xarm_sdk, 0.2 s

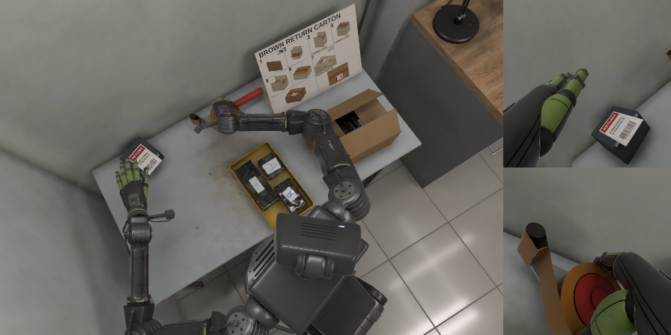R 604 -252 106, 2 0 -100, 83 -55 1, 96, tips 16 -5 125, 21 111 120, 4 112 121, -13 109 120, -28 107 101. L 609 133 210, 39 -24 -89, -77 45 -46, 29, tips 56 -104 74, 27 -143 97, 4 -153 102, -18 -145 98, -40 -123 85. Base. Camera 58 78 1482, 23 -18 -96, -76 -65 -6
right.set_servo_cartesian([603.7, -252.4, 106.1, 179.3, -0.6, 56.6])
right.set_gripper_position(850)
right.move_thumb(15.7, -5.1, 124.8)
right.move_index(21.1, 111.2, 120.1)
right.move_middle(3.9, 112.2, 121.4)
right.move_ring(-12.7, 109.2, 119.9)
right.move_little(-28.0, 106.5, 100.8)
left.set_servo_cartesian([608.6, 133.2, 210.2, -152.6, -0.2, -120.4])
left.set_gripper_position(258)
left.move_thumb(55.5, -104.1, 74.2)
left.move_index(27.1, -143.1, 97.1)
left.move_middle(4.2, -153.4, 101.8)
left.move_ring(-17.9, -144.5, 97.7)
left.move_little(-40.0, -122.9, 85.5)
base.move(0.0, 0.0, 0.0)

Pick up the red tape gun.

right.set_servo_cartesian([602.8, -252.2, 108.5, 179.4, -0.3, 56.6])
right.set_gripper_position(768)
right.move_thumb(14.0, 26.8, 126.8)
right.move_index(20.2, 93.1, 124.9)
right.move_middle(4.2, 101.1, 123.3)
right.move_ring(-11.8, 102.9, 121.7)
right.move_little(-28.0, 106.7, 100.8)
left.set_servo_cartesian([608.7, 133.3, 210.2, -152.7, -0.2, -120.4])
left.set_gripper_position(257)
left.move_thumb(55.6, -104.7, 74.4)
left.move_index(27.2, -143.1, 97.1)
left.move_middle(4.1, -153.4, 101.9)
left.move_ring(-17.8, -144.5, 97.8)
left.move_little(-39.6, -122.8, 85.2)
base.move(-0.1, -0.1, 0.0)
